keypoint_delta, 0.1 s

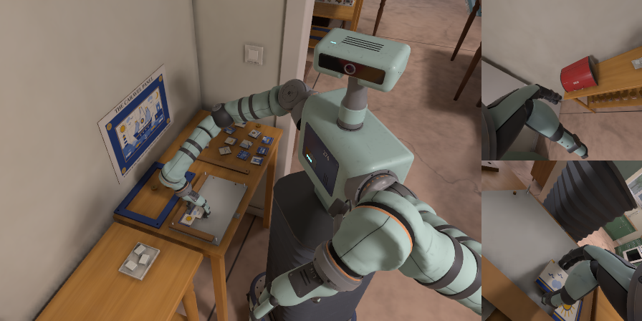R -164 1063 820, -11 99 5, 92 12 -37, 57, tips 13 4 104, 18 73 105, 3 75 105. L 68 517 218, 0 100 0, 95 0 31, 81, tips 13 10 103, 18 -89 104, 3 -90 105. Base. Camera 1092, 0 70 72, 100 0 0

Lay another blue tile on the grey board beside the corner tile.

R508499504484490506473502510t500500500i500501500m500498500 L501500501 B500500500
